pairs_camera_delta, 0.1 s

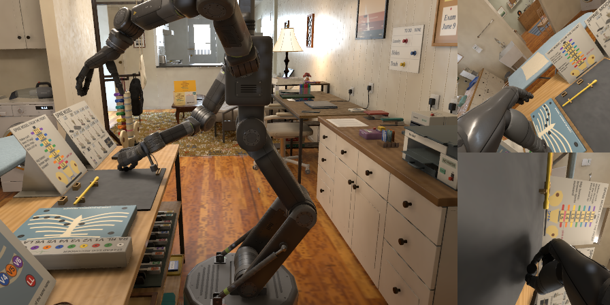R -451 70 1670, -29 43 86, -92 13 -37, 8, tips 16 32 124, 15 65 125, 7 44 63, -10 42 57, -22 41 51. L -389 -189 1167, 2 97 23, 100 -2 -2, 96, tips 15 12 123, 21 -106 124, 4 -106 125, -13 -107 122, -28 -104 102. Base. Camera 1297, -2 -96 -27

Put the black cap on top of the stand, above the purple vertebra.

R: position x=+0 y=-3 z=-1 rotation rx=-0.3 ry=+0.2 rz=-0.4 grip=-8 thumb thumb_x=+1 thumb_y=+11 thumb_z=-3 index index_x=+2 index_y=-9 index_z=-2 middle middle_x=+0 middle_y=+0 middle_z=+0 ring ring_x=+0 ring_y=+2 ring_z=-1 little little_x=+0 little_y=+0 little_z=+0 | L: position x=+0 y=+0 z=+0 rotation rx=+0.1 ry=+0.0 rz=+0.0 | base forward=+0 left=+0 turn_left=+0.0
